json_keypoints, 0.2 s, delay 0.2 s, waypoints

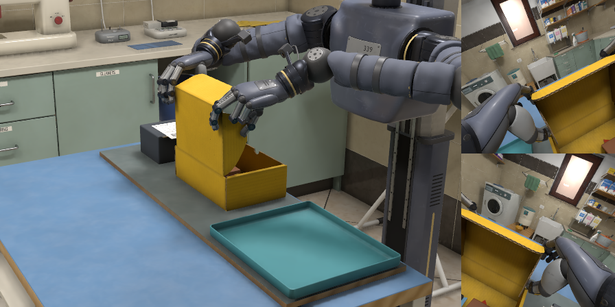R 581 -81 1079, 35 31 -88, 93 3 37, 55, tips 14 11 125, 21 83 126, 4 81 125, -12 80 122, -27 85 109. L 583 132 1078, 34 -32 -88, -92 5 -38, 58, tips 14 -10 124, 24 -83 125, 7 -84 125, -10 -40 65, -21 -39 59. Base. Camera 1355 1385 1562, -49 -80 -35, -85 52 1
{"right": {"points": [538.9, -118.2, 1184.7, 545.7, -81.8, 1064.5, 615.5, -79.8, 1092.6], "thumb": [13.6, 11.4, 124.5], "index": [20.8, 82.9, 125.7], "middle": [4.1, 80.5, 125.5], "ring": [-12.5, 80.1, 121.7], "little": [-27.4, 84.6, 109.3]}, "left": {"points": [542.2, 170.6, 1184.5, 547.0, 134.3, 1063.6, 619.5, 130.0, 1093.3], "thumb": [13.7, -10.3, 124.4], "index": [23.7, -83.4, 125.3], "middle": [6.6, -84.3, 125.2], "ring": [-10.0, -40.3, 65.2], "little": [-21.4, -39.1, 58.7]}, "base": [0.0, 0.0, 0.000]}

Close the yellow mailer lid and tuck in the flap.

{"right": {"points": [530.7, -119.4, 1180.5, 541.3, -80.6, 1063.3, 598.8, -77.3, 1085.9], "thumb": [15.5, 22.3, 123.5], "index": [20.8, 78.6, 124.7], "middle": [4.0, 80.2, 124.5], "ring": [-12.5, 78.8, 121.8], "little": [-27.4, 80.8, 109.2]}, "left": {"points": [532.5, 171.9, 1180.8, 546.9, 134.1, 1064.7, 596.3, 130.4, 1084.2], "thumb": [15.9, -26.8, 123.0], "index": [23.1, -73.2, 125.3], "middle": [6.5, -74.0, 124.4], "ring": [-10.0, -39.9, 61.0], "little": [-20.9, -39.3, 54.5]}}
